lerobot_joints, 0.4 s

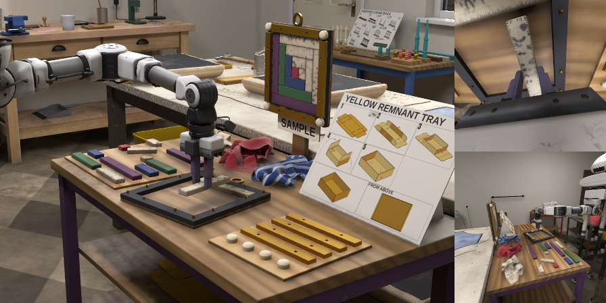R joints -14 94 96 99 87 83 83, 668 -301 74, 0 -1 -100, 22 -97 1, 31. Torso joints 637. Base. Camera -234 -1725 642, 54 79 -28, 83 -57 0
{"j1.pos": -14.1, "j2.pos": 93.7, "j3.pos": 96.1, "j4.pos": 98.7, "j5.pos": 87.0, "j6.pos": 83.0, "j7.pos": 82.9, "grip.pos": 28, "t1.pos": 636.5, "forward.pos": 0.0, "left.pos": 0.0, "turn_left.pos": 0.0}

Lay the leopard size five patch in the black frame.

{"j1.pos": -12.0, "j2.pos": 92.8, "j3.pos": 96.4, "j4.pos": 97.6, "j5.pos": 87.8, "j6.pos": 83.0, "j7.pos": 82.9, "grip.pos": 0, "t1.pos": 634.6, "forward.pos": 0.0, "left.pos": 0.0, "turn_left.pos": 0.0}
